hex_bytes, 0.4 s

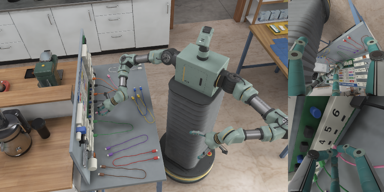R -388 1397 1108, -78 62 -9, 62 79 6, 5, tips 0 -4 141, 13 3 145, -14 3 144. L 284 1206 710, -41 85 34, -23 27 -94, 142, tips 0 82 147, 71 -41 147, -71 -41 147. Base. Camera 1491, -3 74 67, 100 4 0

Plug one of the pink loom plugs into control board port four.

7F479487A8177F57DFE2D8007F180C7F380180080080D7FF800800800800800800000800800800800800800800800800800800800
